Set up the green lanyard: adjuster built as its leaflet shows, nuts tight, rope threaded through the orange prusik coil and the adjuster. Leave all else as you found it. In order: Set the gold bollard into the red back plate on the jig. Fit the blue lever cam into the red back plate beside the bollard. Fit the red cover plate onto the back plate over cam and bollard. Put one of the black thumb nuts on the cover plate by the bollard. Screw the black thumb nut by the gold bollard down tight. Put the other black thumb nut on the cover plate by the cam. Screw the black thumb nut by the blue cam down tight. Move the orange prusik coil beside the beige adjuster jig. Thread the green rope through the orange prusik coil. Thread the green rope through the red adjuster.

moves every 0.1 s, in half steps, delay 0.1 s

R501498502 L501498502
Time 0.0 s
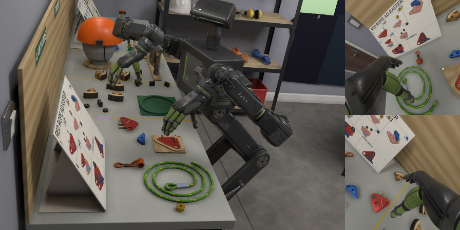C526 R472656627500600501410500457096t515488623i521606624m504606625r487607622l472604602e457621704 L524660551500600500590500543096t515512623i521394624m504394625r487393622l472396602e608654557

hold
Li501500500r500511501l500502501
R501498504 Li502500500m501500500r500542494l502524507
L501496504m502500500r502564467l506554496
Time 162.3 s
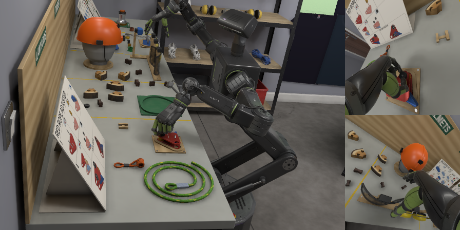C526 R495646791500600500400500500096t515488623i521606624m504606625r487607622l472604602e550641847 L512695600500600499578500563009t518468606i517434608m507455563r490458556l478458551e601664590

L498502499502544501500
L498500499500546500500
L498500499500542500500
L498500499500526500500
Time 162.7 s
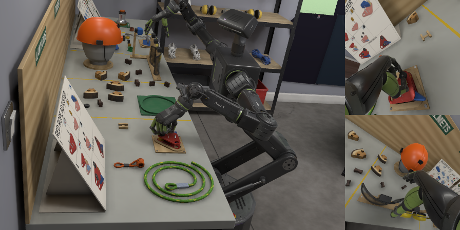C526 R495646791500600500400500500096t515488623i521606624m504606625r487607622l472604602e550641847 L512696599500600499595500531009t518468606i517434608m507455563r490458556l478458551e607669591

L500500500502510501500
hold
hold
L500500500500518500500
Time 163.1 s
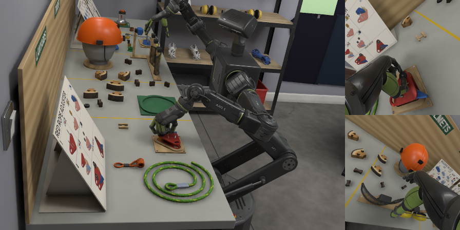C526 R495646791500600500400500500096t515488623i521606624m504606625r487607622l472604602e550641847 L512696599500600500596500526009t518468606i517434608m507455563r490458556l478458551e607670591

L498500499500538500500
L498500499500546500500
L498500499500546500500
L498498499500546503500
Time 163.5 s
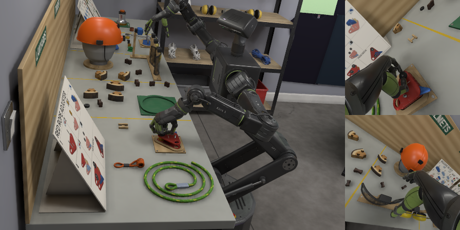C526 R495646791500600500400500500096t515488623i521606624m504606625r487607622l472604602e550641847 L512696599501600500600499501009t518468606i517434608m507455563r490458556l478458551e608670591

L499498502500546503500t501480489r500499500
L499498502499544502500
L499498502500544500500
L497498500500546500500
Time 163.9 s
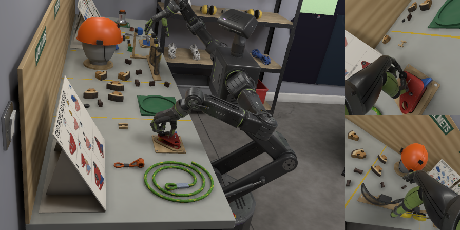C526 R495646791500600500400500500096t515488623i521606624m504606625r487607622l472604602e550641847 L512696599500600499593499464009t517468606i517434608m507455563r490457556l478458551e605668591

L498498499500546503500
L497496500500546503500
L499496502500542500500
L499496502500526500500
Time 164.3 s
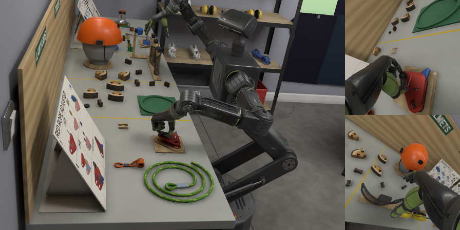C526 R495646791500600500400500500096t515488623i521606624m504606625r487607622l472604602e550641847 L512696599500600500577500436009t517468606i517434608m507455563r490457556l478458551e600663590

hold
L500498500500502500500
hold
hold
L499496502499520502500
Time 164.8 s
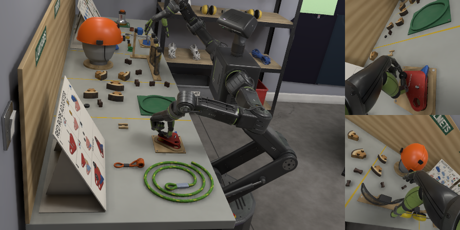C526 R495646791500600500400500500096t515488623i521606624m504606625r487607622l472604602e550641847 L511696599500600500574499432009t517468606i517434608m507455563r490457556l478458551e599662590

L499496502499538502500
L497498500500546500500
L497498500500548500500
L499498502502548501500
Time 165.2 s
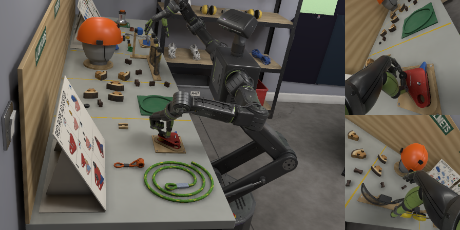C526 R495646791500600500400500500096t515488623i521606624m504606625r487607622l472604602e550641847 L511696599500600499553499415009t517468606i517434608m507455563r490457556l478458551e592657590

L499496502502546501500
L499496502499546502500
L498498503499544502500e458470509
L499498502500528500500t501481489i504520488
